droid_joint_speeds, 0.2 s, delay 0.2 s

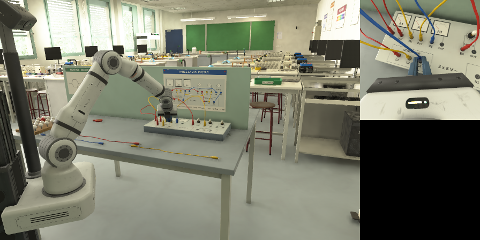R joints -28 33 94 54 33 -84, 607 406 90, 21 61 -77, 94 -33 0, 10. Torso joints 432. Base. Camera 260 -1012 525, 27 92 -29, 96 -29 -3

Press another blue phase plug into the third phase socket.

[0.00, 0.01, 0.09, 0.26, -0.11, -0.31, 1.00, 0.000, 0.000, 0.000, 0.00]
